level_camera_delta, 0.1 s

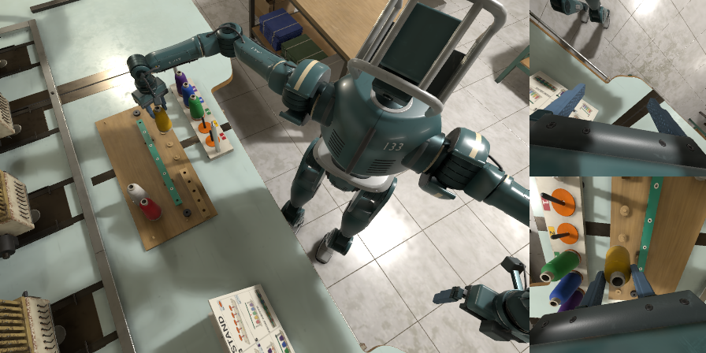R -375 888 726, -1 100 0, -69 0 -73, 45. L 447 683 26, 0 100 0, 85 0 -53, 110. Base. Camera 1068, 2 89 46, 100 -3 0

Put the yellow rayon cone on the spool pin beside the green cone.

R550477512500493500497 L500500500 B500500500
